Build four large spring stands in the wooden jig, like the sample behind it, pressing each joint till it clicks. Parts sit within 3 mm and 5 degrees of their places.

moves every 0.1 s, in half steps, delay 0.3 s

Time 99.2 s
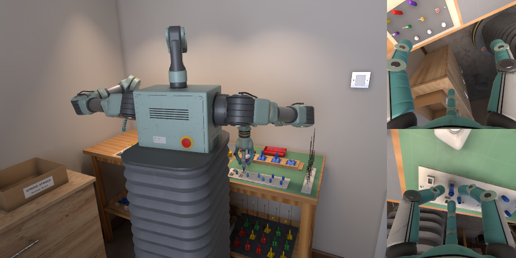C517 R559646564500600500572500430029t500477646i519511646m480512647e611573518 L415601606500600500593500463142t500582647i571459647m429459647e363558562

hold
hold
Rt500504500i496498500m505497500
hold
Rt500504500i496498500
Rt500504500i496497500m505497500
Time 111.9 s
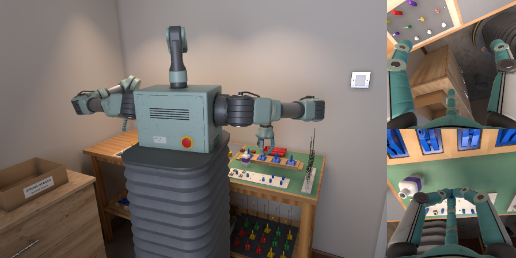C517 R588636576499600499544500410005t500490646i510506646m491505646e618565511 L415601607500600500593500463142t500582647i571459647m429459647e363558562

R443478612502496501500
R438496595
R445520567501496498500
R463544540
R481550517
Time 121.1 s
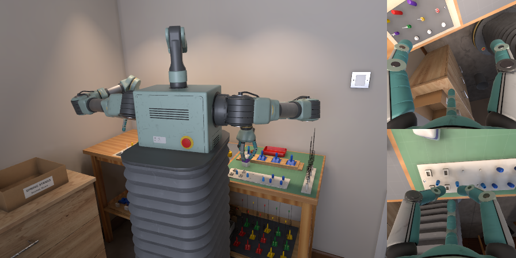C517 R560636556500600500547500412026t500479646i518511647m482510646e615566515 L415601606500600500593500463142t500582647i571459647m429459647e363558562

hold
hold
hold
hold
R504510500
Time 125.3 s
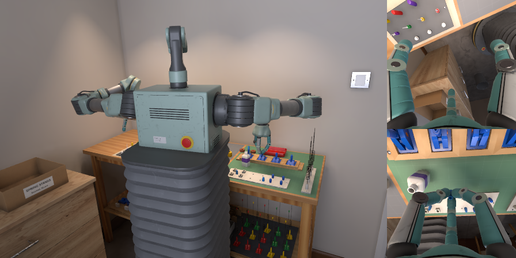C517 R585634578500600499547499412005t500489646i508504646m490506646e616563514 L415601606500600500593500463142t500582647i571459647m429459647e363558562

R515526565t500511494i486492492m515490490
R508534535t500512493i486492491m516490489
R505526513t500508496i491495495m511493494
hold
hold
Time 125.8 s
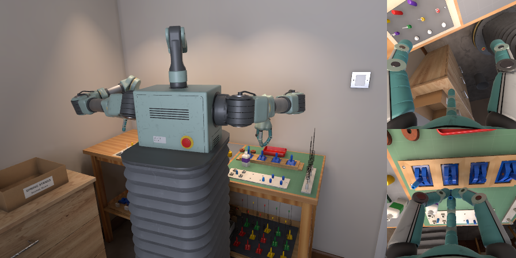C517 R591633598500600500547500412005t500489646i508504646m490506646e605561529 L415601607500600500593500463142t500582647i571459647m429459647e363558562

Rm511493493
hold
R499500497
R502504496
R502508496
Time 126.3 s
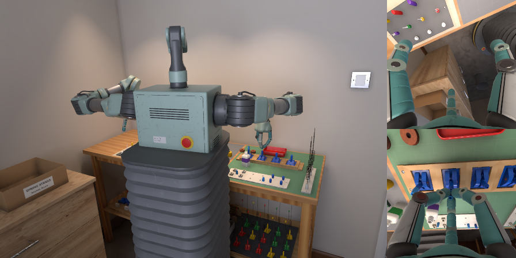C517 R592637600500600500547500412005t500489646i508504646m490506646e604563531 L415601606500600500593500463142t500582647i571459647m429459647e363558562

R502510496
R502512496
R501512498
R501510498
R501508498
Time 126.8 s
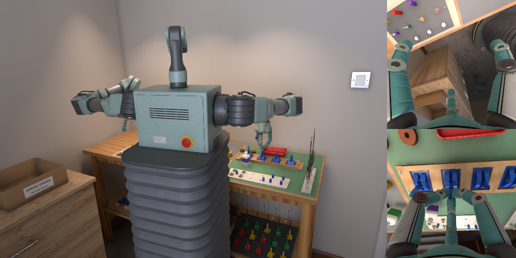C517 R592638600500600500547500412005t500489646i508504646m490506646e603564531 L415601606500600500593500463142t500582647i571459647m429459647e363558562

R502508496
R503510495
R501514494t499509495i490495494m512492493
R501518494t499510494i488494492m513491491
R501498498t499512493i486492491m516490490
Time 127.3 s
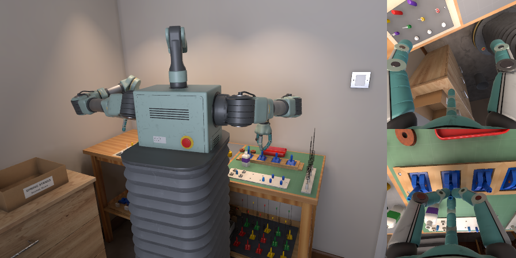C517 R592640600500600500547500412005t500489646i508504646m490506646e603566531 L415601606500600500593500463142t500582647i571459647m429459647e363558562

hold
Rt499512494
Rt499512494i486493492
R500498496
hold
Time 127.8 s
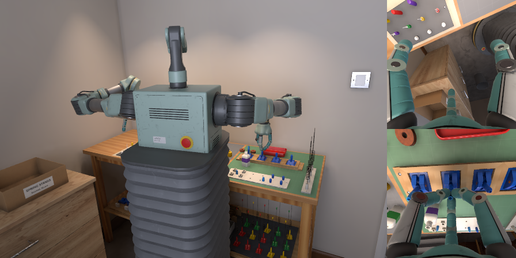C517 R592641600500600500547500412005t500489645i508504645m490506645e603566531 L415601606500600500593500463142t500582647i571459647m429459647e363558562

Rt499510495i488494493m514491492
R500498496t500504498i495497497m506496497
Rt500499500i501500500m499500500
R500496496t500498500i502501500m498501500
R500494496t500497500i502502500m497502500
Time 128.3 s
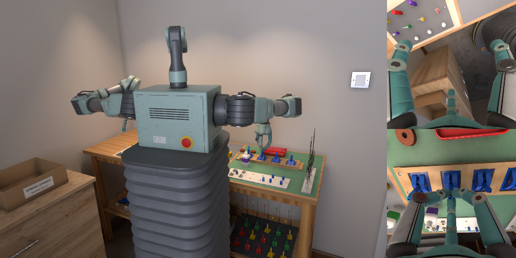C517 R592640600500600500547500412005t500489645i508504646m490506646e603566531 L415601606500600500593500463142t500582647i571459647m429459647e363558562

R500488496t500497500i503502500m497502500
R501480498t500497500m497502500
R499470497i505503500
R497466496t500498500i505503500m498501500
R497470496t500498501
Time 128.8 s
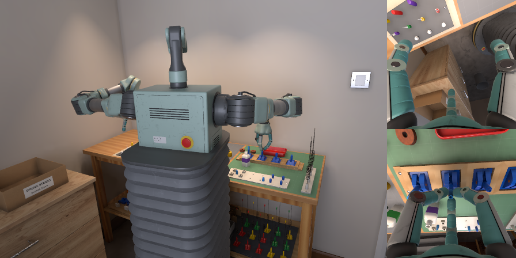C517 R592640600500600500547500412013t500485646i511506646m486508646e603565531 L415601606500600500593500463142t500582647i571459647m429459647e363558562

Rt500498501
Rm499500501
hold
hold
Rt500505500i497498501m505498500
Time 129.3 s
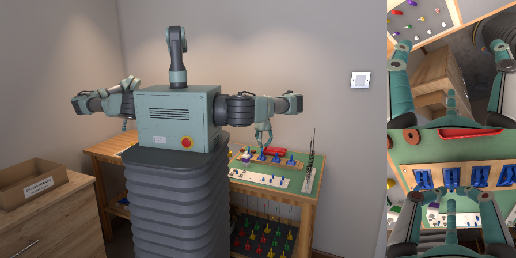C517 R591635600500600500547500412020t500482646i516509646m484509646e604562531 L415601606500600500593500463142t500582647i571459647m429459647e363558562

R502496496499500502500
Rt500505500i496498500m505497500
Rt500505500i495497500m505497500
Rt500505500i495497500m505497500
Rt500505500i495497500m505497500
R500500496t500505500i495497500m505497500
R500504496t500505500i495497500m505497500
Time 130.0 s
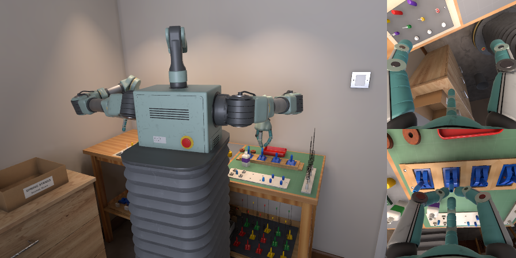C517 R591635600500600500547500412012t500487647i513507647m488507647e604562531 L415601606500600500593500463142t500582647i571459647m429459647e363558562

R500510496t500503499i496498498m505497498
R502512496t500509495i488493493m512493492
R501510498t500506497i493496496m507495496
R502510496
R500510496t500505498
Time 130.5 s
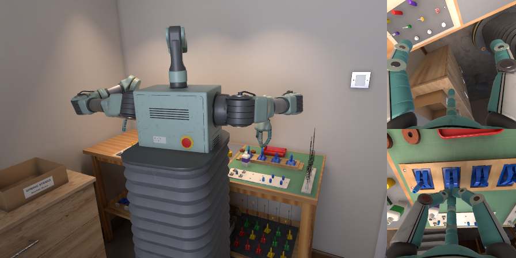C517 R591635600499600500547500412000t500493648i507504648m493504648e604562531 L415601606500600500593500463142t500582647i571459647m429459647e363558562

R501512494t500511495i486492492m514491491
R503518495t500516491i480489486m521488485
R503522495t500511494i485492491m516491490
R503526493t500509495i488493492m513492491
R503530493t500510495i487492492m514491491
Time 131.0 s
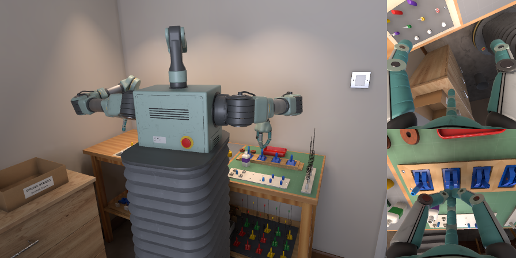C517 R591637600500600500547500412000t500494647i506503647m494504648e603564531 L415601606500600500593500463142t500582647i571459647m429459647e363558562

R504534491t500507496i490494494m511493493
R504538491t500508496i489493494m512492493
R505542489t500506497i491494495m510493494
R503500499500500500500t500505498m509493495
hold
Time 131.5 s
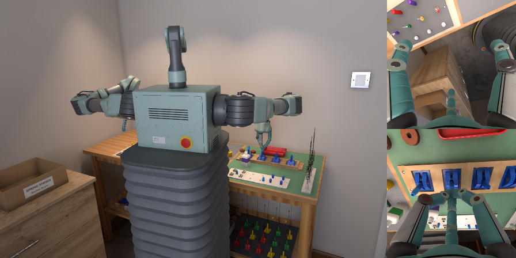C517 R591637600499600501547501412000t500495646i506504647m494505647e603564531 L415601606500600500593500463142t500582647i571459647m429459647e363558562

hold
R503502499
Rt500506497m510493494
Rt500507496i490494494m511493493
Rt500508496i489493494m512492493
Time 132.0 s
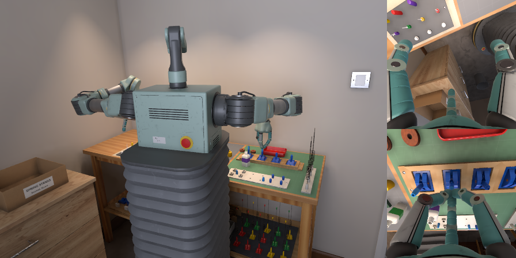C517 R592637600499600501547501412000t500494646i506504647m494505648e603564531 L415601607500600500593500463142t500582647i571459647m429459647e363558563

Rt500506497i491495495m509494494
Rt500496499i500500497m500499497
R502500496t500487500i509505499m491504499
R502498496t500485500i512506499m488506499
R502486496i510506501m487507500
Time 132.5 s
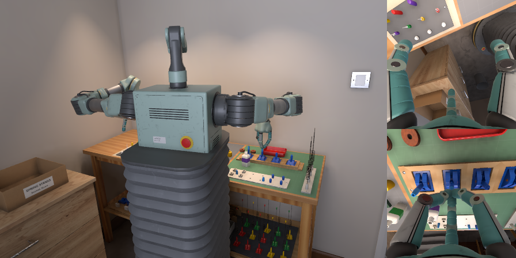C517 R592637600499600501547501412000t500494646i506504647m494505648e604564531 L415601606500600500593500463142t500582647i571459647m429459647e363558562

R500468496m492504500
R497454488m497501501
R495450473500498500500
R490464444500496500500i501500500
R482488409500492500500m501500500
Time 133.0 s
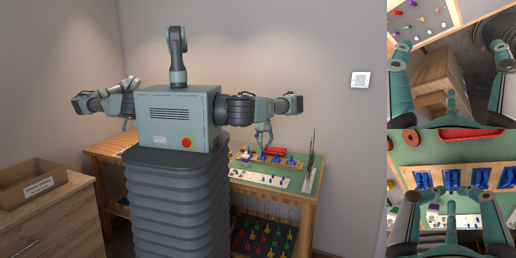C517 R592635600500600501547501412026t500479646i517510646m481511646e604563531 L415601607500600500593500463142t500582647i571459647m429459647e363558562

R476510380500490500500
R473524364499490502500
R472532360499488502500
R471534359499488502500
R470538361499488502500
